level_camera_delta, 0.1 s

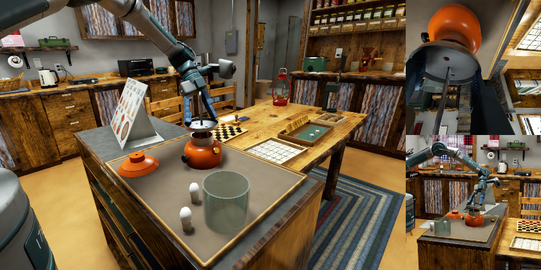R 23 218 711, 42 80 -42, 85 -18 49, 83. Camera 388, -2 37 93, 100 5 0

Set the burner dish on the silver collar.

R500513500500500500503
